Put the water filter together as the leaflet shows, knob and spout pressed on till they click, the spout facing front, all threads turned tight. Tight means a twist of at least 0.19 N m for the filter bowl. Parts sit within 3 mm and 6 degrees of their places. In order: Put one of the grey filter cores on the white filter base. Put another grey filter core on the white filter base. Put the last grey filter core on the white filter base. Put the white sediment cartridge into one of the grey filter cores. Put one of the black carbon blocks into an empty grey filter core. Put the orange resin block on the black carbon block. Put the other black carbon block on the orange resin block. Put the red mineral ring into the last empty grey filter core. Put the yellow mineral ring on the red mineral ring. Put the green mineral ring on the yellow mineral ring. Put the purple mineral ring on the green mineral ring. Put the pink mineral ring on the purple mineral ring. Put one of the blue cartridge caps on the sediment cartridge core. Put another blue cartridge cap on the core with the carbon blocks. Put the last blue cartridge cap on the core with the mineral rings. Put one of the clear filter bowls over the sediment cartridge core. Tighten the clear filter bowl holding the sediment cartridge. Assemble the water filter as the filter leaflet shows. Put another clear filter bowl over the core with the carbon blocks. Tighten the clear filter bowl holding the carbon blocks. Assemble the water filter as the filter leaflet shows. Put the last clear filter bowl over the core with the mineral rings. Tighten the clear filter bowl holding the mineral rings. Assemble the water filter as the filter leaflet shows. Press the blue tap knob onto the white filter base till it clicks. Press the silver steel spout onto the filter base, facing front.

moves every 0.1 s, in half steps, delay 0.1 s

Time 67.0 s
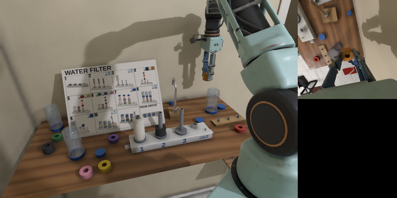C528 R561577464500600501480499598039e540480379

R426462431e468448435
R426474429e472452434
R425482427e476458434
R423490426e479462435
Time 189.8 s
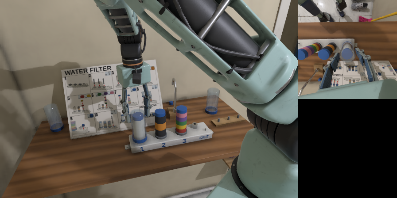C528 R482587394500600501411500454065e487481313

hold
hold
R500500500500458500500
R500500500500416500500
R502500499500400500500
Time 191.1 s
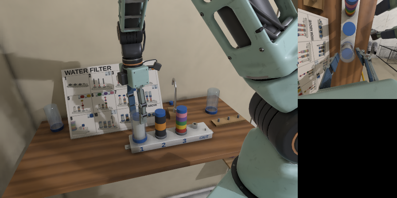C528 R482587394500600500569500428065e505467326

R500500500500400500500e524488519
R500500500498400501500
R500500500500398500500
R501500502500398500500
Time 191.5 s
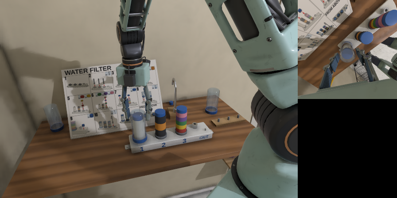C528 R482587394500600500600500496065e511464330

R500498500500400500500
R500500500500398500500
R500500500500398500500e517496513
R500500500500400500500
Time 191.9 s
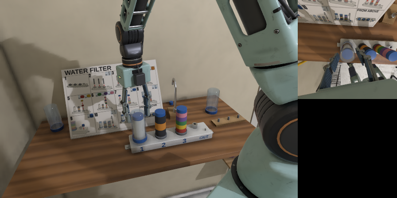C528 R482587394500600500574500567065e516462334

R500500500500400500500
R502500499498400501500
R500500500498400501500
R500500500500398500500
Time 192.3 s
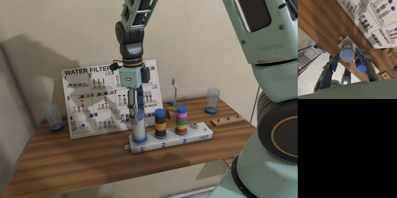C528 R482587394500600500517500599065e519462336

R500500500500398500500
R500500500500400500500
R500500500500400500500e511498507
R500500500500398500500
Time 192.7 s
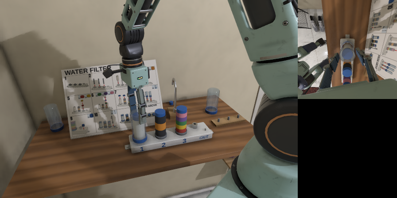C528 R482587394501600500436500577065e523461340

R500500500500406500500
R501500502500442500500
R500500500500480500500
hold
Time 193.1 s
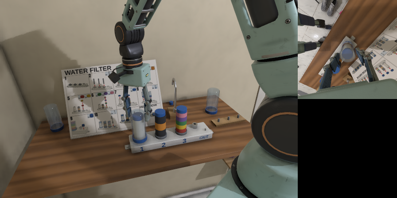C528 R482587394501600500409500541065e525461341

hold
R500500500500500500483
hold
hold
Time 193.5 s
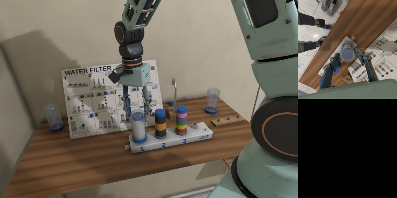C528 R482587394501600500409500541060e525461341

hold
hold
R502500499500500500491
hold
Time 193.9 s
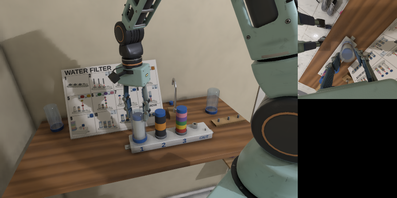C528 R482587394500600500409500541054e525461341

hold
R502500499500544500500
R502500499500588500500
R502500499500604500500
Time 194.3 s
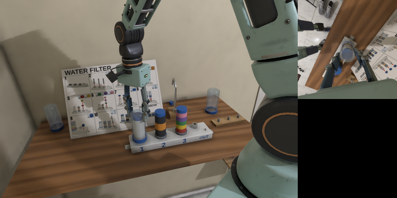C528 R482587394501600500426500567054e524461340

R500500500500604500500
R500500500500602500500e479502484
R500500500500604500500
R500500500500604500500
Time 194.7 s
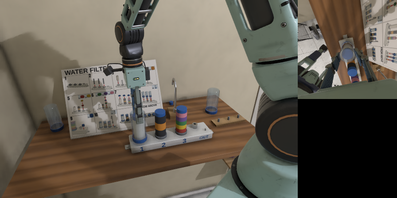C528 R482587394501600500495500600054e520461337

R500500500500602500500
R500500500500602500500
R500500500500602500500
R500500500500604500500e476508481
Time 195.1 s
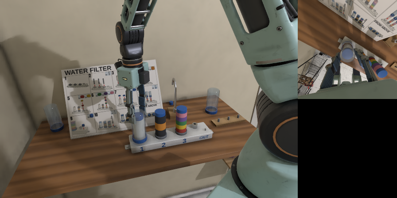C528 R482587393500600499567500574054e517462334

R500500500500604500500
R500500500500602500500
R501500502500602500500
R501500502499602498500
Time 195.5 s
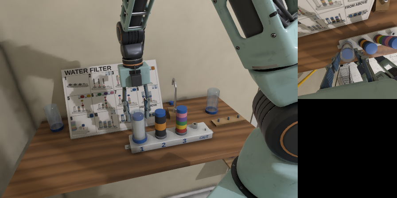C528 R482587393500600499600500506054e512464330

R501500502499604498500
R501500502500604500500e469514477
R501500502499604498500
R501500502501604497500
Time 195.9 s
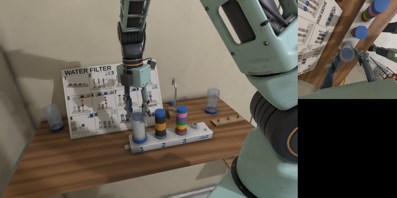C528 R482587393499600499574500433054e506467326

R502502499501602497500
R502502499499602498500
R502502499499602498500
R502502499499604498500e458530472
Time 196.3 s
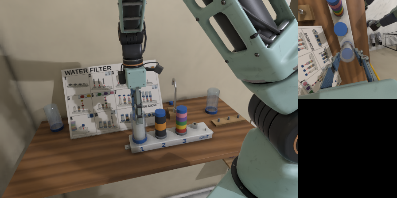C528 R482587394499600500516500401054e501469322

R502502499499604498500
R502502499499602498500
R502502499497602499500
R502502499497604499500
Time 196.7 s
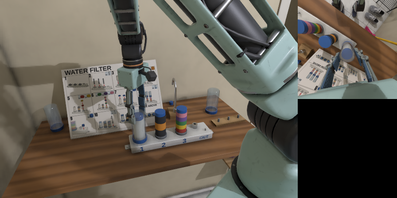C528 R482587394499600501442500419054e493475317

R501502497497598499500
R501500497497560499500e474528488
R501500497497520499500
hold
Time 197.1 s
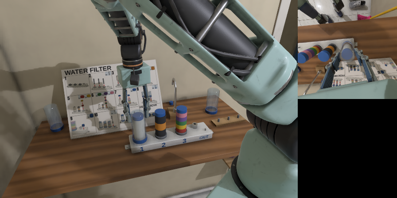C528 R482587394500600501407500463054e486483313

hold
R501500497498500501511
hold
hold
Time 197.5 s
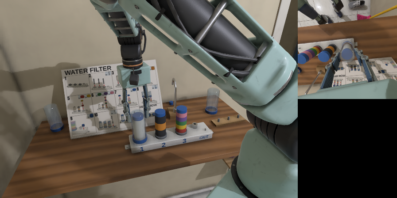C528 R482587394500600500407500463060e486483313

hold
hold
hold
R500500500500454500500
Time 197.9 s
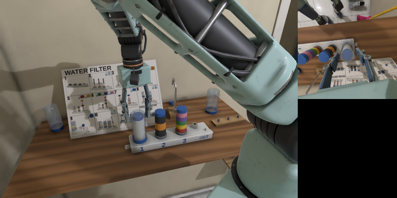C528 R482587393500600500407500463065e486483313

R500500500500410500500
R501500502500396500500
R500500500500396500500
R498500501500396500500
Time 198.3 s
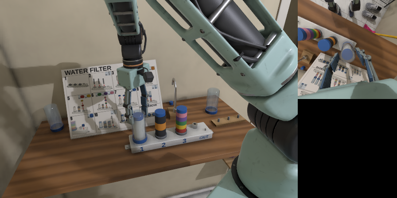C528 R482588394500600500446500416065e491477316

R500498500501394502500
R500498500501396502500e535476520
R500500500500396500500
R500500500500394500500
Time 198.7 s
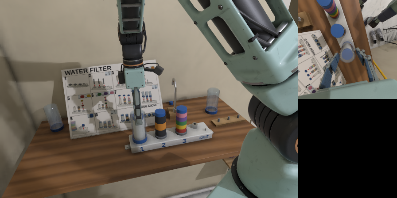C528 R482587393500600500523500403065e499471321

R501500502500394500500
R502500499500396500500
R498500501500394500500
R500500500500394500500
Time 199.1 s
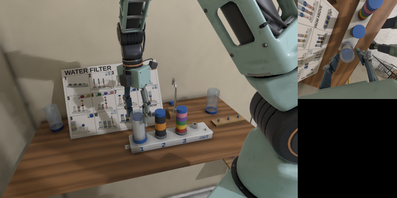C528 R482588394500600500591499458065e508466328

R500498500500396500500
R502500499498396501500e521490516
R500500500498396501500
R500500500500396500500
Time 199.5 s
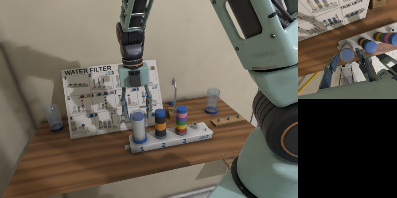C528 R482588393501600499594500535065e513464332

R500500500500402500500
R500500500500440500500
R498500501500480500500
hold
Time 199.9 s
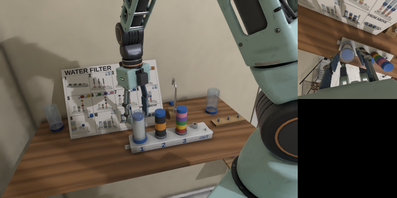C528 R482588394501600500567500574065e516463334

hold
R502500499500502500483
hold
hold
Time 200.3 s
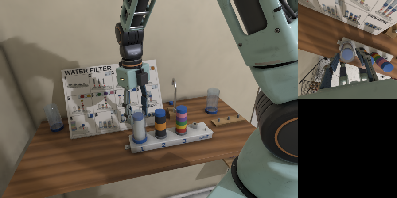C528 R482588393501600500567500574061e516463334

hold
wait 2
R501500502500500500490
hold
hold
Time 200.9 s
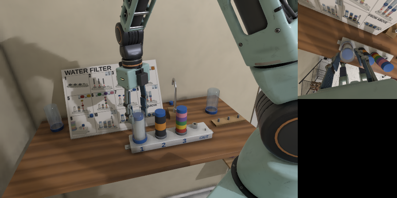C528 R482588393501600500567500574055e516463334

hold
hold
R500500500500542500500
R500500500500584500500
R500500500500600500500e476508481
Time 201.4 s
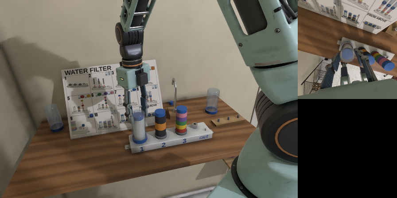C528 R482588393501600500581500558055e515463333

R501500502500600500500
R501500502500598500500
R501500502500600500500
R501500502500600500500
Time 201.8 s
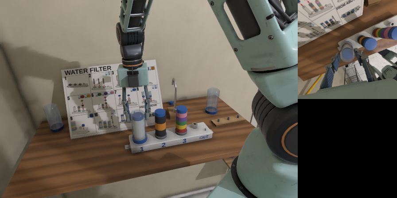C528 R482588393500600499600500496055e511465330

R501500502500600500500e470514477
R503500501502600499500
R503500501502600499500
R503500501502600499500
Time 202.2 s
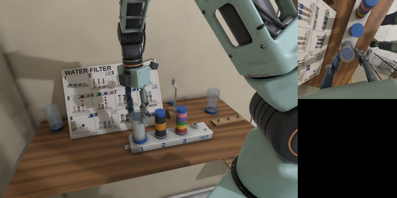C528 R482588393499600499562500422055e503468325

R502500499499598498500
R502500499499600498500
R502500499499598498500e461528474
R502500499499584498500
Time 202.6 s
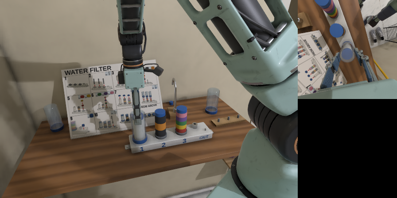C528 R482588394499600500491500400055e496473320

R502500499499568498500
R502500499499552498500
R502500499499540498500
R502500499500528500500
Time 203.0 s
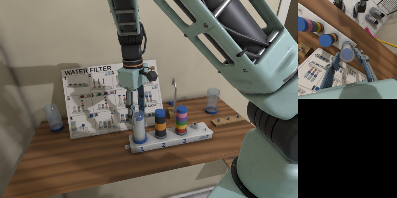C528 R482588394500600500448500415055e492476317

R498500501500518500500
R498500501500514500500
hold
hold
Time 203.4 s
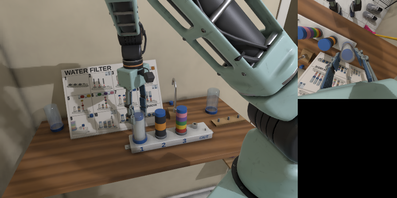C528 R482588393500600500441500420055e492477316

R498500501500506500521
hold
hold
hold
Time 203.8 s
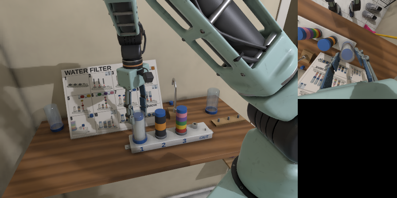C528 R482588394500600500439500421067e491477316

hold
hold
hold
hold
R503478501
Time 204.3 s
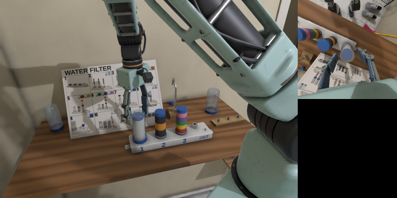C528 R482588394500600500438500422076e491477316

R505452502500498500500
R522432513500488500500
R539426526500478500500
R556440537500472500500
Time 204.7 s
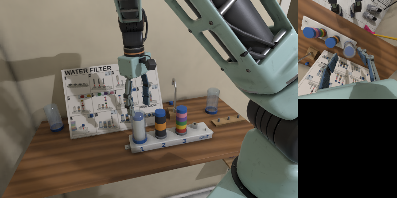C528 R487575397500600500445500416076e498471316

R562460542500466500500
R565476545500462500500e529482541
R564484543500462500500
R561490540500464500500
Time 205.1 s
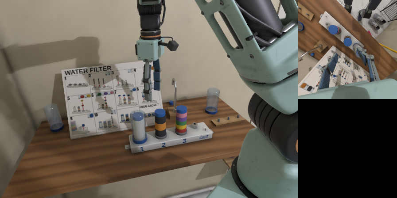C528 R499569405499600500466500406076e504467322

R558494539499464498500
R556498539499462498500
R554500538500462500500
R553502536502464499500
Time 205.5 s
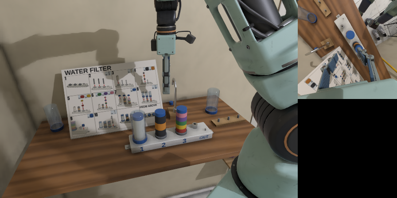C528 R513567414500600499498499400076e511465333

R553502534502464499500
R553504534502464499500
R553504536500464500500
R553504536500462500500
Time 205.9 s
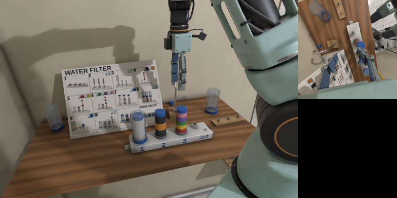C528 R525568422500600499525499403076e516465342

R553506536502462499500
R553506536503462501500
R555508536500464500500
R555510536500464500500
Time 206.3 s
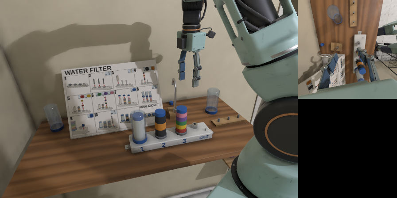C528 R535569429499600500549500413076e519466348

R556510537500464500500
R558510539502464499500e519516542
R561512540502462499500e520518544
R563514541502462499500e526520548
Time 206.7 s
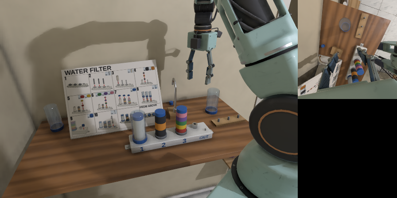C528 R548572437500600499571499430076e524469358

R565518545500464500500
R570524547500466500500
R569528545502470499500
R553526534503480501500
